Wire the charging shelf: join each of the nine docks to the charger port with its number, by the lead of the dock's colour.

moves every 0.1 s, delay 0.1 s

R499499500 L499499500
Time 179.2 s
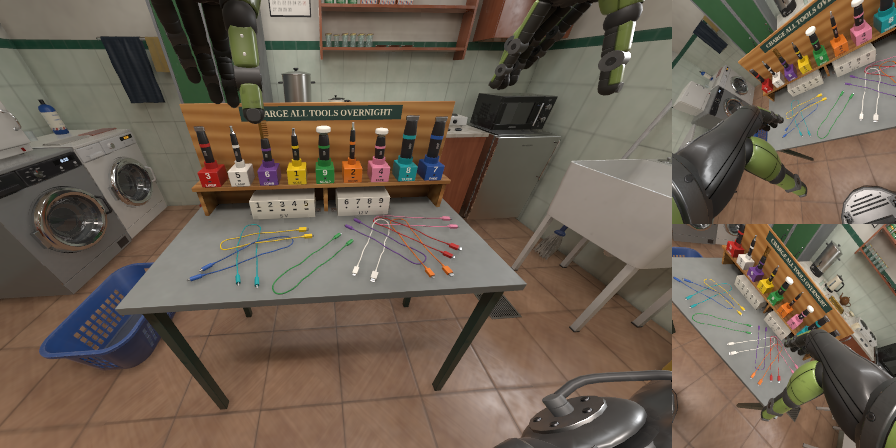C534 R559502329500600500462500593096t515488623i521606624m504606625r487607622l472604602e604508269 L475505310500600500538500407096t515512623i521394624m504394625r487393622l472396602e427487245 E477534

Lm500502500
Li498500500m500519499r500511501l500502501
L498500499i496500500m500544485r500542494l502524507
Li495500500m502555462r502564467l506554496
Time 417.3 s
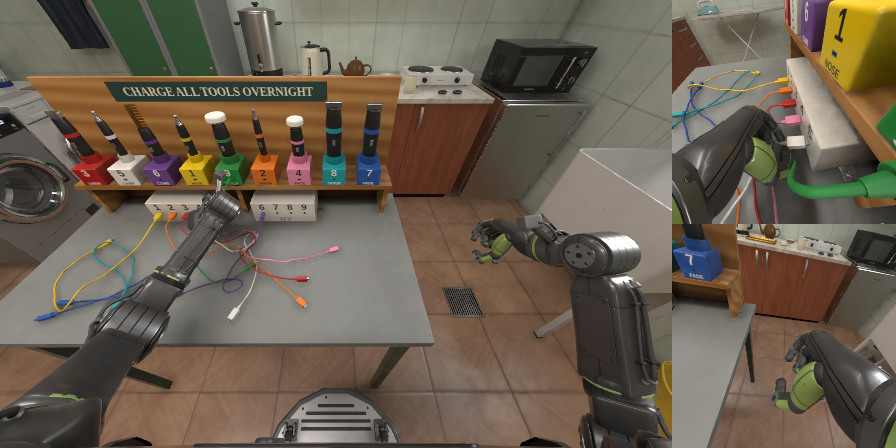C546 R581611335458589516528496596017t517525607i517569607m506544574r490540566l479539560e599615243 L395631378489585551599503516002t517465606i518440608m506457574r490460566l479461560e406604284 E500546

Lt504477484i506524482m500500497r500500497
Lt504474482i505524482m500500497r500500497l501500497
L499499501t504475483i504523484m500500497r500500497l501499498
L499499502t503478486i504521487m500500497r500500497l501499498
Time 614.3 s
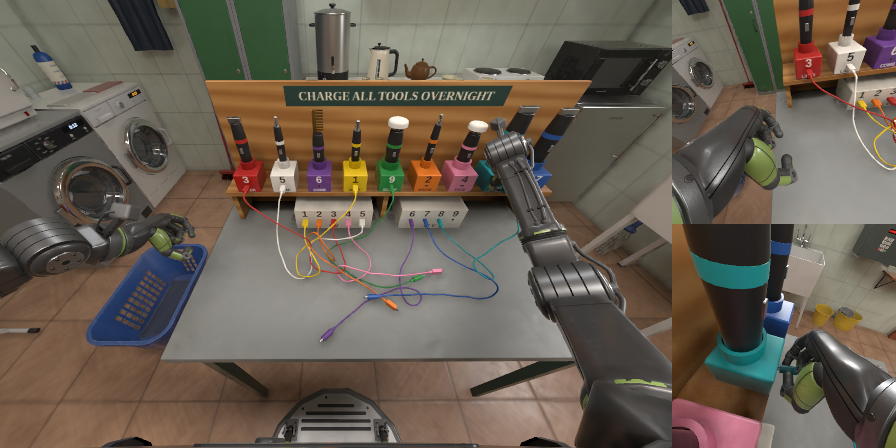C546 R618603382507591540599497490000t511538605i518558608m507545562r490543556l478542551e593586294 L413602333544588516528504404017t517476606i517431608m507457574r490460566l479460559e362552235 E500546

R501497499
R501497499
hold
hold
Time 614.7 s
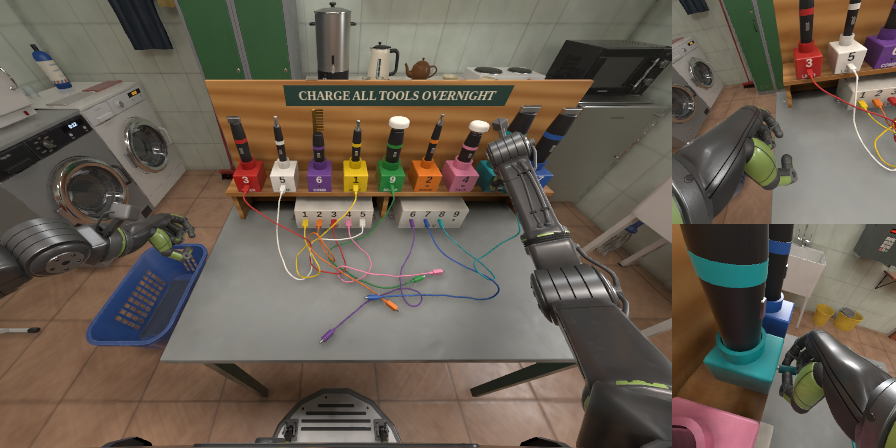C546 R619603381506591540600497491000t512538605i518558608m507545562r490543556l478542551e593587293 L413602333544588516528504404017t517476606i517431608m507457574r490460566l479460559e362552234 E500546

Rt510525481i507472478m500500501r500499500l501499501
Rt508514491i504484489m500499505r500499502l501498504
Rt506497500i500502498m500498510r500499505l501498506
Rt505490502i499509499m500500508r500498508l501498507
R501497499t505489503i499510500m500500506
Rt503491502i499508501r500499504
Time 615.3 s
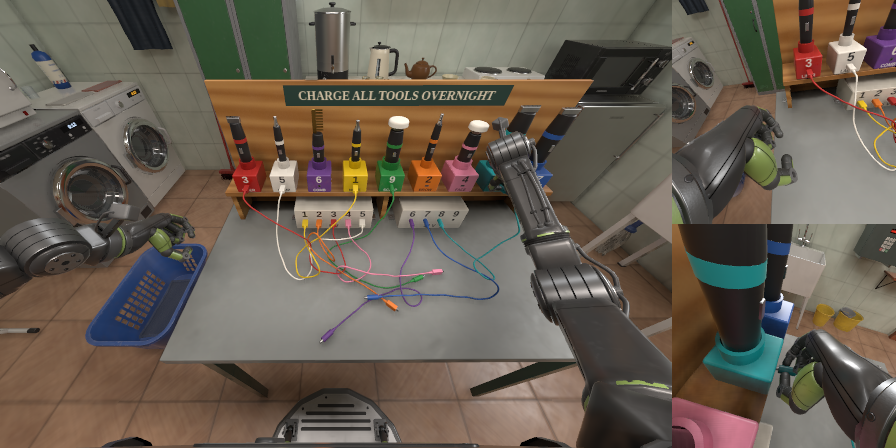C546 R619602381506591541600497491007t517532606i518562607m507544571r490541563l479539558e593586293 L413602333544588516528504404017t517476606i517431608m507457574r490460566l479460559e362552234 E500546

Rt501498499i500502500m500499502l500500501
Rr500500501
Rt499502499i500499500
hold
hold
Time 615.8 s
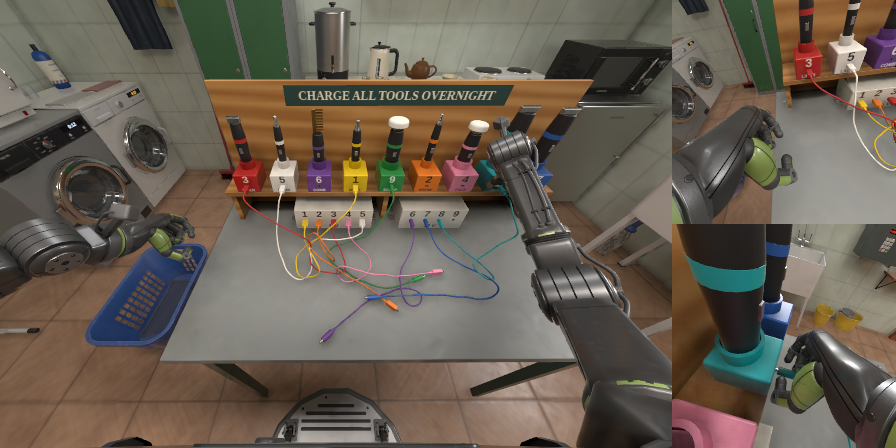C546 R619602381506591540600497491012t517528607i517566608m507543574r490541565l479539559e594586292 L413602333544588516528504404017t517476606i517431608m507457574r490460566l479460559e362552234 E500546

hold
R500500495
R500501488
R500502484e510507488
R500502485e510506488
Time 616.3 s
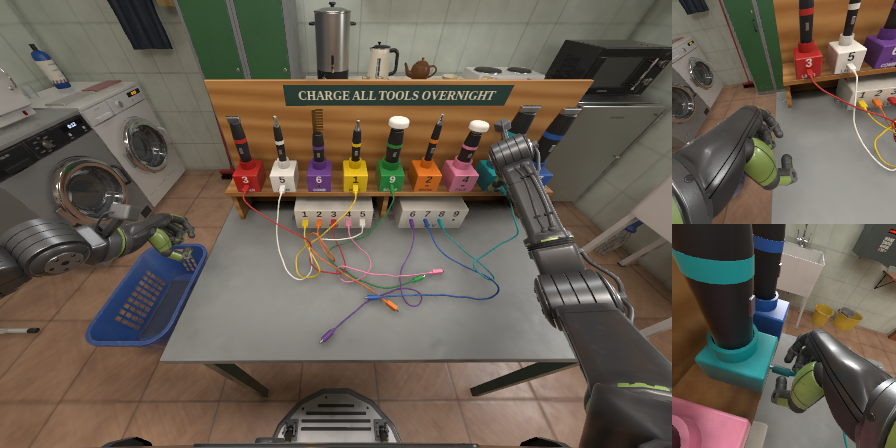C546 R619603377506591541600497491012t517528607i517566608m507543574r490541565l479539559e596589289 L413602333544588516528504404017t517476606i517431608m507457574r490460566l479460559e362552234 E500546

R501502490
R500500495
R500499498
hold
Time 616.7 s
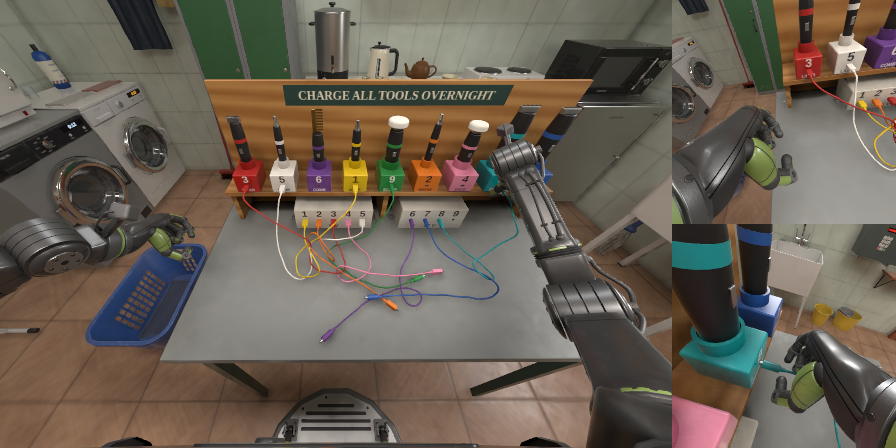C546 R618603375506591540600497491012t517528607i517566608m507543574r490541565l479539559e598590287 L413602333544588516528504404017t517476606i517431608m507457574r490460566l479460559e362552234 E500546

Rt500504500i500495500
hold
hold
Rt500502500i500495500
Rt500502500i500495500
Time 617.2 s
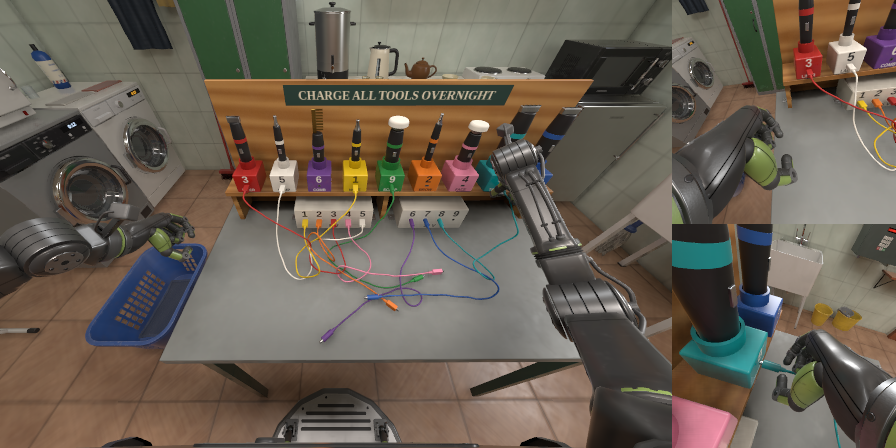C546 R618603375506591540600497491006t517532607i518562608m507543574r490541565l479539559e598590287 L413602333544588516528504404017t517476606i517431608m507457574r490460566l479460559e362552234 E500546

Rt500498500i501495500
Rt500497500i501495500
Ri501495500
Rt500498500i500495500
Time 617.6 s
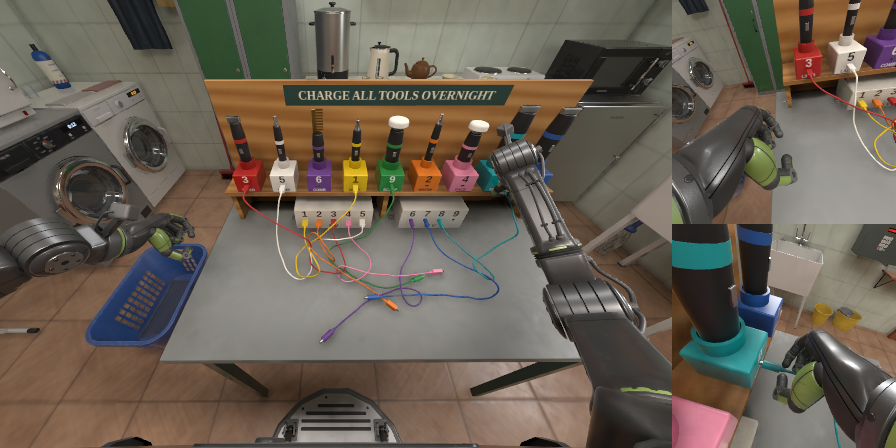C546 R618603375506591540600497491004t517530607i519556608m507543574r490541565l479539559e598590287 L413602333544588516528504404017t517476606i517431608m507457574r490460566l479460559e362552234 E500546

Rt500504498i500498498
Rt501514494i502490493m500500498r500500498l500500498
Rt503523488i504483486m500500497r500500497
Rt504525484i505479482m500500497l501500497
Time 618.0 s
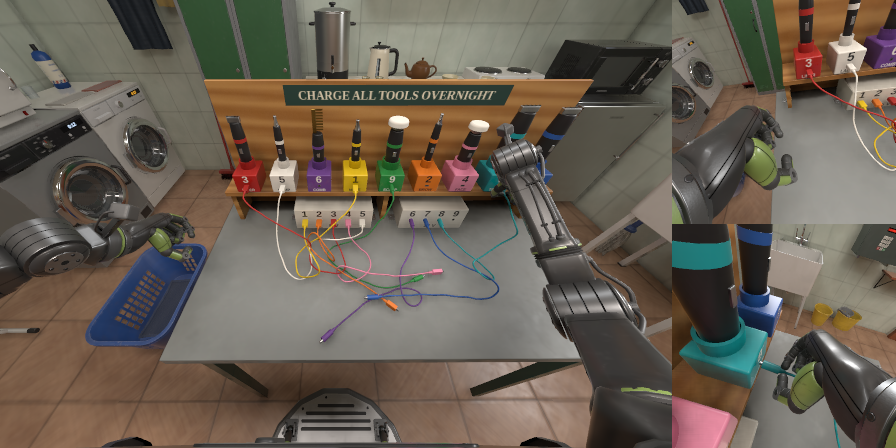C546 R618603375506591540600497491000t517535605i519552607m507543573r490541564l479539558e598590287 L413602333544588516528504404017t517476606i517431608m507457574r490460566l479460559e362552234 E500546

Ri506478481m500500497r500500497
R501499500t504527481i506475478m500500497r500500497l501501498
R501500502t505527480m500500497l500500498
R501499503i507474476m500500497r500500497l500500498
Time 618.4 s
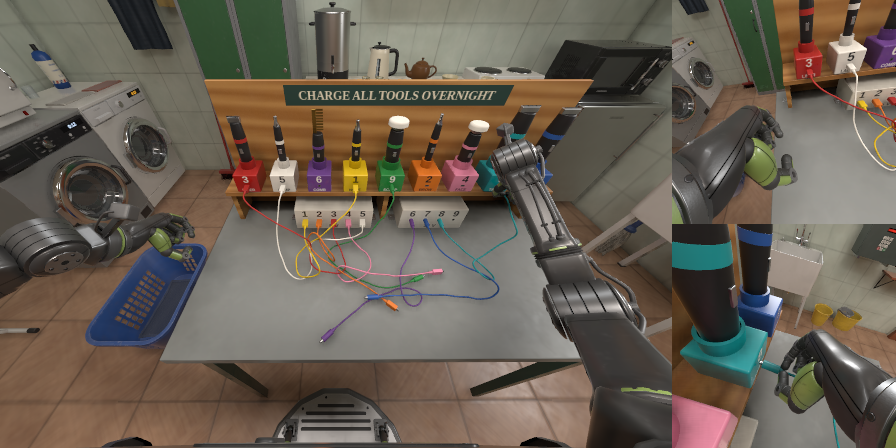C546 R618603375506591540600497491000t517536606i519553608m507543569r490541561l479540556e598590288 L413602333544588516528504404017t517476606i517431608m507457574r490460566l479460559e362552235 E500546

R501497504t505526480m500500497l500500498
R501497504
Rt505528479i507473475m500500497r500501498l500501498
hold
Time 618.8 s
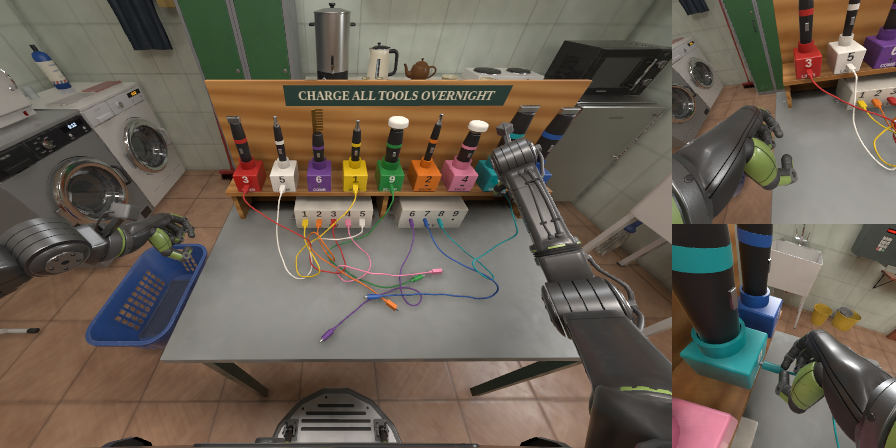C546 R619603375506591540600497491000t517537606i519553609m507543566r490540559l479540553e597589289 L413602333544588516528504404017t517476606i517431608m507457574r490460566l479460559e362552235 E500546

hold
Rt506527478i508471472m500501499r499501499l500501499
R499498504t506529476i508470470r499501499
R497498505501500500500t507529475l500501499
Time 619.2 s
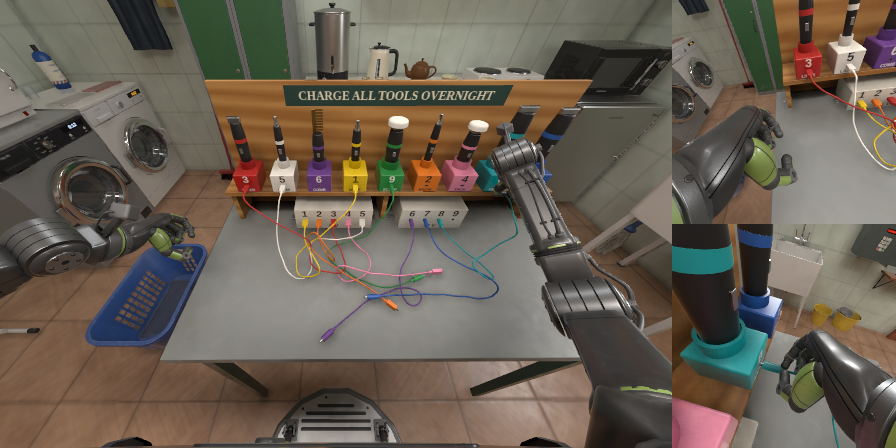C546 R619603375506591540600497490000t516538606i519554610m507544563r490542557l478541552e597589289 L413602333544588516528504404017t517476606i517431608m507457574r490460566l479460559e362552235 E500546

R497498506501501500500i509469469m500501499r500501499
R498497507
R498497508501501500500t507527476
R498498508
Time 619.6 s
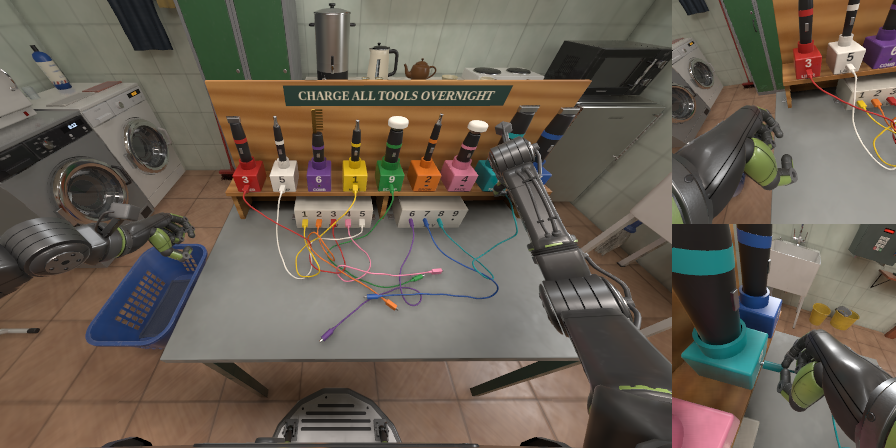C546 R618602376507591540599497489000t516541605i518556610m507545562r490543556l478542551e596589290 L413602333544588516528504404017t517476606i517431608m507457574r490460566l479460559e362552235 E500546

R498498508
hold
hold
hold
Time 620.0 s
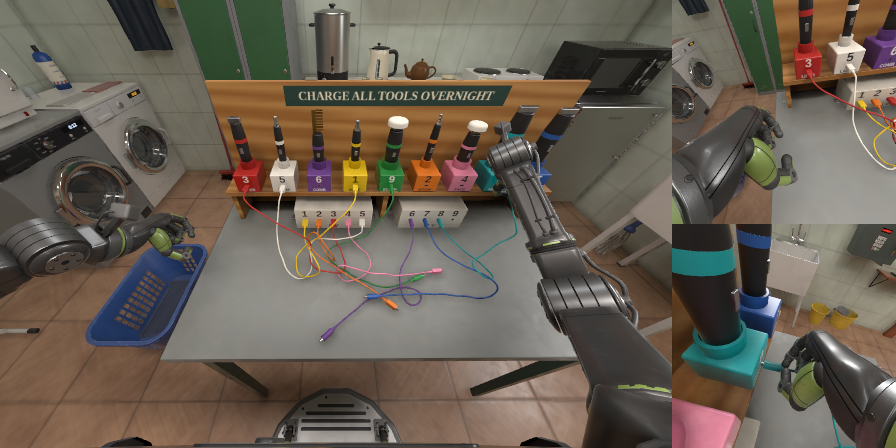C546 R618602376508591540599497488000t515542605i518557610m507545562r490543556l478542551e596589290 L413602333544588516528504404017t517476606i517431608m507457574r490460566l479460559e362552235 E500546

R497497509501500500500
R496497510
R495497511501501501500
R492498510t503507500i508473473
R489495510502499500500t501503507i506477478
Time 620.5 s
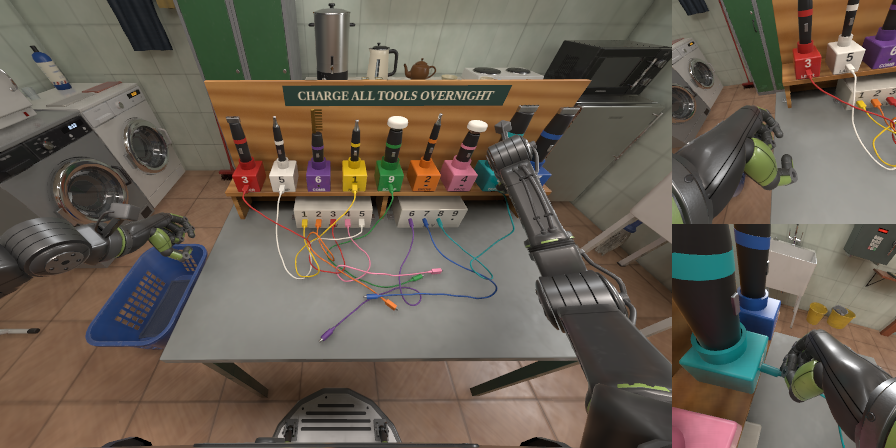C546 R618603377508592539599497485000t520560588i520546604m507545562r490543556l478542551e594588291 L413602333543589516528504404017t517476606i517431608m507457574r490460566l479460559e361552235 E500546

hold
R490495511501499500500t501504505i506476476
R491497511t501505504i507475474
Rl499500500
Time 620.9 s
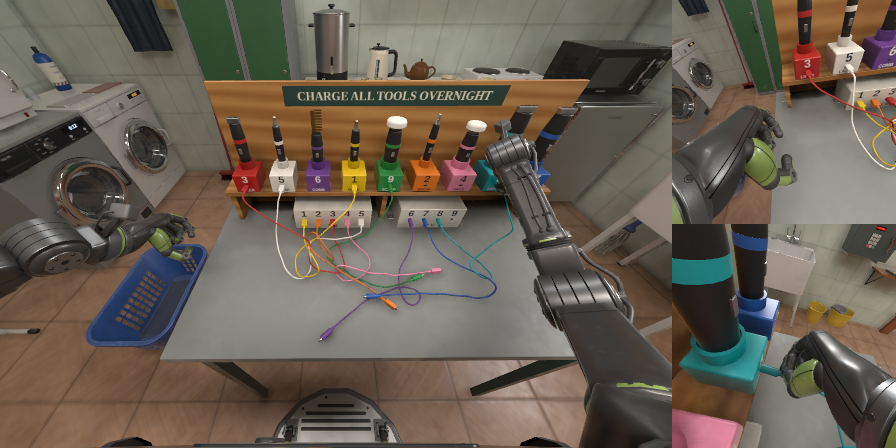C546 R618602377509591540599497484000t521560591i520548607m507545562r490543556l478542551e594588292 L413602333544588516528504404017t517476606i517431608m507457574r490460566l479460559e361552236 E500546

R499500503500500500500i507474473
hold
R497500503i507475473
Rt501504504
